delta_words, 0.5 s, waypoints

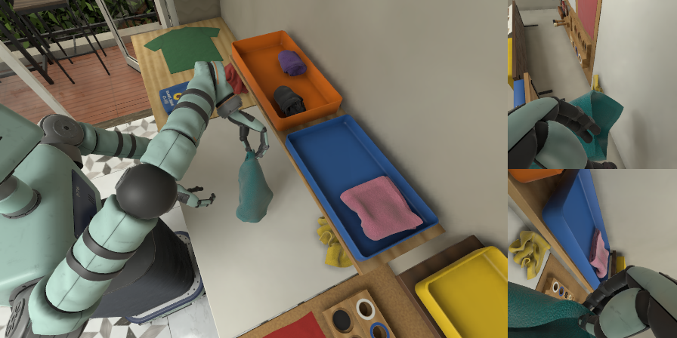R 3 500 337, 0 81 -59, 99 -10 -13, 1, tips 13 36 103, 18 49 105, 3 49 105. L -154 730 332, 49 64 60, -77 0 63, 35, tips 13 -16 104, 18 -63 105, 3 -64 105. Base. Camera 1696, 1 86 51, 100 -1 0

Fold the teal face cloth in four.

R right 6 near 2 tipaway 16 ccw 10 tipleft 2 close 1t502515493i499488495m501494497 L right 8 up 2 near 12 tipaway 2 cw 4 tipright 2t500500500i500500500m500500500 B500500500
